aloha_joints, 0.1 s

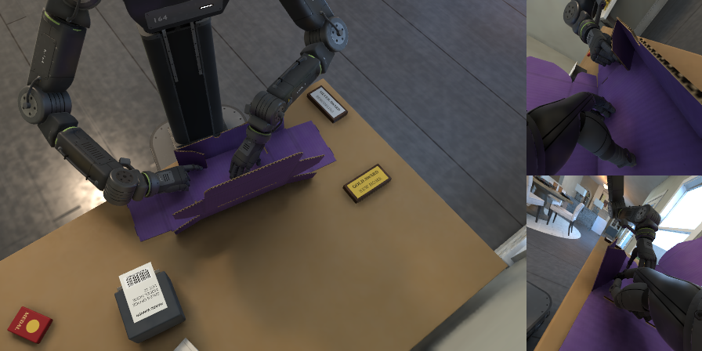R joints 18 40 -35 91 98 -70 -72, 397 -140 3, -15 30 -94, 5 95 29, 0, tips 27 66 79, 24 94 101, 5 33 54, -9 32 49, -19 32 46. L joints 30 33 -60 108 38 -55 -13, 442 29 15, 20 7 -98, -35 94 -1, 70, tips 13 1 105, 18 -81 105, 3 -81 105, -11 -81 102, -23 -82 89. Torso joints 736. Base. Camera 970 -151 1038, -43 19 -88, 38 92 1
[0.527, 0.571, -1.047, 1.882, 0.663, -0.968, -0.229, 0.87, 0.013, 0.001, 0.105, 0.018, -0.081, 0.105, 0.003, -0.081, 0.105, -0.011, -0.081, 0.102, -0.023, -0.082, 0.089, 0.306, 0.703, -0.615, 1.582, 1.704, -1.228, -1.252, 0.00, 0.027, 0.066, 0.079, 0.024, 0.094, 0.101, 0.005, 0.033, 0.054, -0.009, 0.032, 0.049, -0.019, 0.032, 0.046, 0.736, 0.000, 0.000, 0.000]

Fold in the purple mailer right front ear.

[0.520, 0.567, -1.053, 1.859, 0.661, -0.954, -0.238, 0.88, 0.017, 0.002, 0.105, 0.019, -0.083, 0.105, 0.004, -0.081, 0.105, -0.011, -0.081, 0.102, -0.023, -0.082, 0.089, 0.419, 0.685, -0.736, 1.492, 1.770, -1.313, -1.349, 0.00, 0.027, 0.066, 0.079, 0.025, 0.094, 0.102, 0.005, 0.033, 0.054, -0.009, 0.032, 0.049, -0.019, 0.032, 0.046, 0.735, 0.000, 0.000, 0.000]
